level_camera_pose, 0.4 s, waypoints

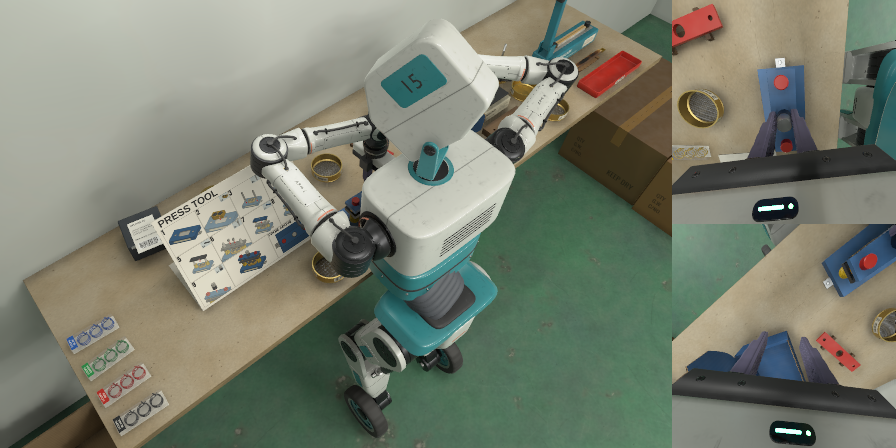R 308 1195 1191, 0 100 0, -100 0 9, 60. L 112 1247 1007, 0 100 0, 68 0 -73, 27. Base. Camera 2172, 0 82 58, 100 0 0
R577799548500600500400500509060 L528812502500600500568500427027 B500500500

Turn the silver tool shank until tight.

L527812501500600500569500427042
